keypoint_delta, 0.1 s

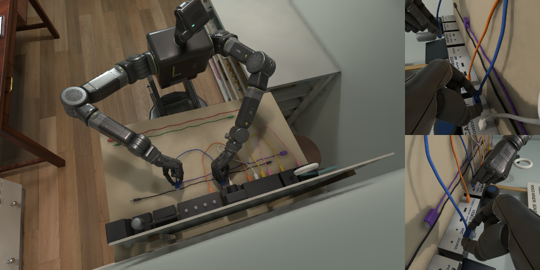R -58 911 211, 22 63 -75, 96 -1 27, 6, tips 17 33 124, 15 63 125, 7 45 62, -10 43 56, -22 42 51. L 143 960 235, 21 63 -75, 96 3 29, 7, tips 15 -32 124, 15 -61 126, 7 -45 62, -10 -43 56, -22 -42 51. Base. Camera 997, 5 90 43, 100 -6 0

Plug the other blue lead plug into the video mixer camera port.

R500500500506500502494501499t500510497i501489497m500500500r500500501l500500500 L500500500494500498506500502t502487496i502512496m500500500r500500501l500500500 B500500500
